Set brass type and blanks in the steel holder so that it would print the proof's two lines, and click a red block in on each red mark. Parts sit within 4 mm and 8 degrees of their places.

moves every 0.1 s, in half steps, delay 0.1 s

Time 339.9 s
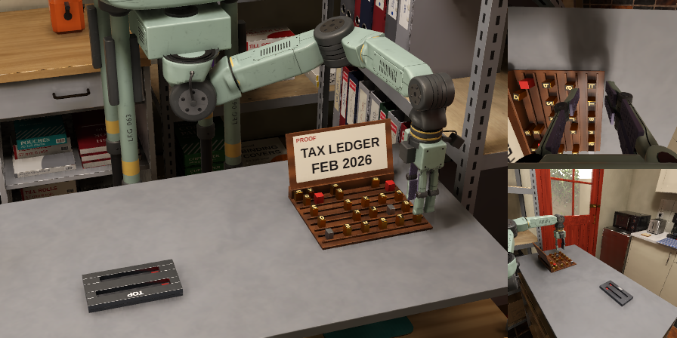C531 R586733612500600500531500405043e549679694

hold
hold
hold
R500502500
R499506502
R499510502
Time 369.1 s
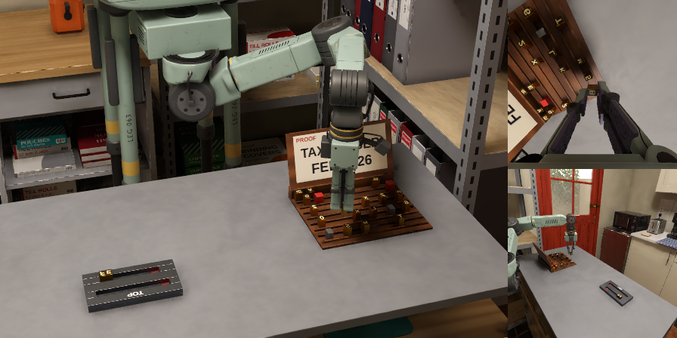C531 R543725598501600500480500402016e547676689

R398490466501572503500
R404494467499570502500
R404494467499572502500
R406496468500572500500
R406496468500574500500
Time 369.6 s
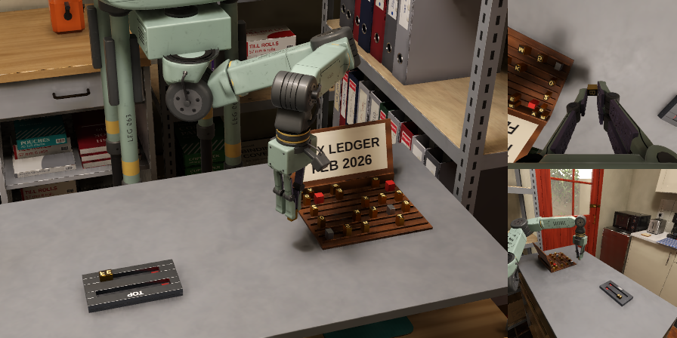C531 R516723589500600500424500435016e546677675

R408498467500574500500
R410500468499572502500
R407500469499572502500
R407500469499572502500
R406500468500572500500
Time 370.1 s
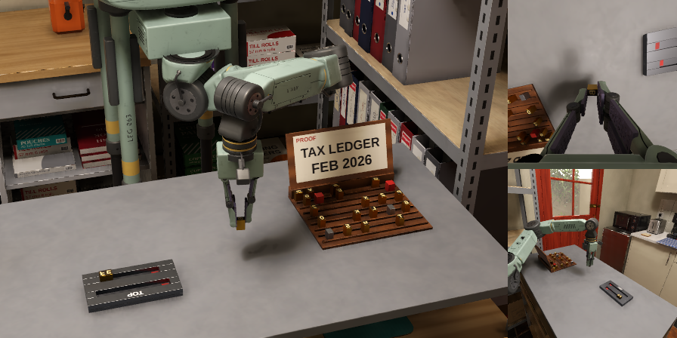C531 R492722581500600500400500497016e540680657

R404502467500572500500
R404506467500572500500
R399508467499572502500
R396508465499572502500
R396510465497570501500
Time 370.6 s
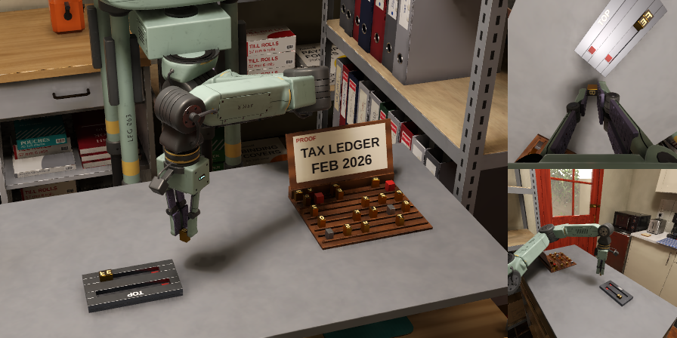C531 R466724572500600501420500560016e528682637

R396514465497568501500
R404518467499558502500
R415522471500548500500
R438524479500536500500
R459526487497524501500
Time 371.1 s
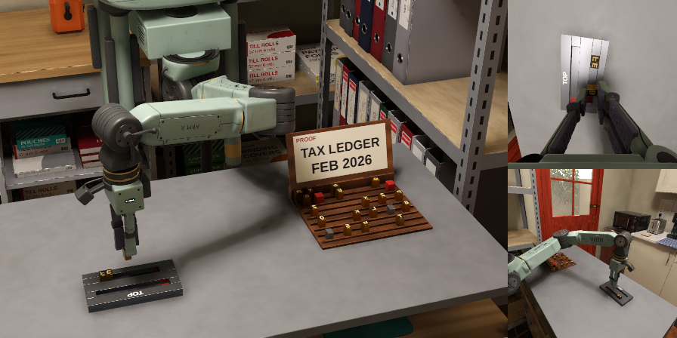C531 R440728563501600501463500593016e510686620

R479522493499512502500
R492520498499506502500
hold
hold
hold
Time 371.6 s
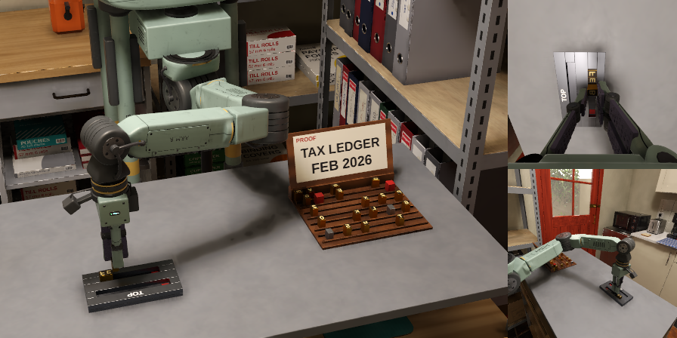C531 R436733562500600500471500596016e506689617

R500500500
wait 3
R500502500
R499504502497500498500e503508499
R499508502495500497500e504508500
R499510502495500497500
R499510502494500499500
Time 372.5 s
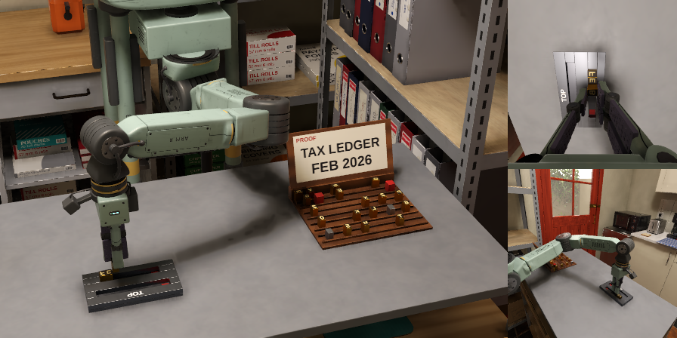C531 R436734562501600498471502596016e507690617

R499510502494500499500
R501510503
R500510500498500499500
R500510500
R500510500
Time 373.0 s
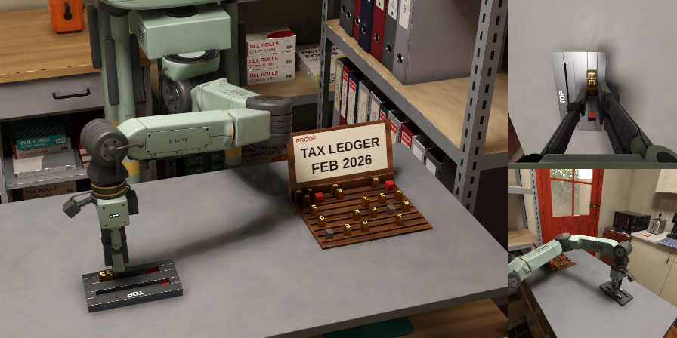C531 R436737562502600494471507595016e508691618

R500510500
R500510500503500502500
R500510500505500503500
R500508500
R498506499503500499500
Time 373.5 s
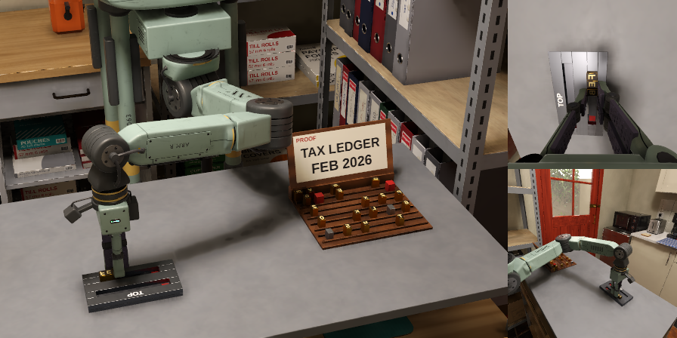C531 R436739562501600495471505595016e508692617

R498502499503500499500
hold
hold
R500502500500500500510
R500502500500500500507
